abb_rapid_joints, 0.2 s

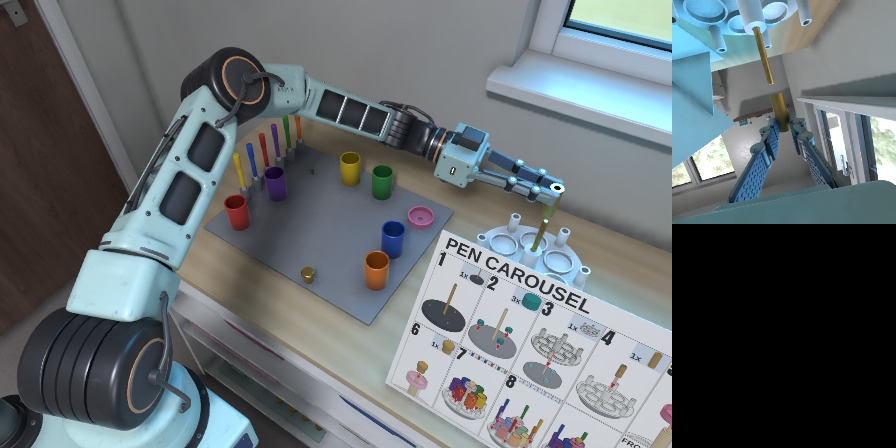R joints -23 71 -40 73 -56 59 -52, 668 -269 240, 12 -98 -14, 99 12 -1, 20. Torso joints 340. Base. Camera -7 -331 822, 53 40 -74, 57 -82 -4
MoveAbsJ [-22.8,70.7,-39.8,72.7,-55.8,58.5,-52.3], vmax, fine, tool0;
g_MoveTo 19.8;
Set_torso [340.2];
Set_base [0.0,0.0,0.0];

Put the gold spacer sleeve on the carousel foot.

MoveAbsJ [-22.6,71.6,-39.8,73.1,-55.9,58.0,-51.2], vmax, fine, tool0;
g_MoveTo 16.1;
